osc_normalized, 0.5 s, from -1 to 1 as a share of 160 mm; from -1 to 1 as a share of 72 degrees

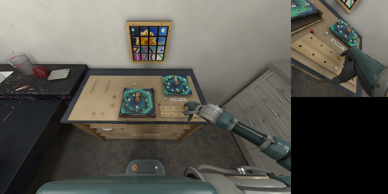R 428 -286 857, 0 1 -100, 100 2 0, 64, tips 15 -6 124, 15 102 125, 6 44 74, -10 40 66, -21 39 59. Base. Head 0 54. Camera 125 -5 1456, 59 0 -81, 0 -100 0

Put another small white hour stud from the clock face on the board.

[0.211, 0.321, 0.047, 0.000, -0.005, 0.266, 0.40, 0.006, 0.106, -0.113, 0.007, -0.134, -0.112, 0.000, 0.000, 0.000, 0.000, 0.000, 0.000, 0.000, 0.000, 0.000, 0.000, 0.000, 0.000, 0.000, 0.000]
